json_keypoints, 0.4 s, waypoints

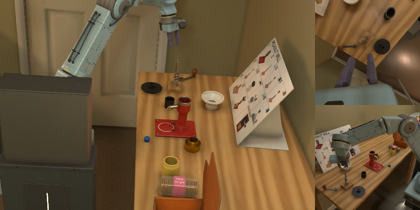R 451 -404 209, -23 -21 -95, -71 71 2, 30. Camera -1380 -253 1064, 84 -5 -53, -1 -100 7
{"arm": {"points": [478.4, -378.5, 322.8, 468.3, -421.3, 208.4, 432.9, -385.9, 209.2]}}

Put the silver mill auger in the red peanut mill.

{"arm": {"points": [477.5, -378.6, 284.0, 469.8, -424.9, 170.8, 431.4, -392.7, 171.3]}}
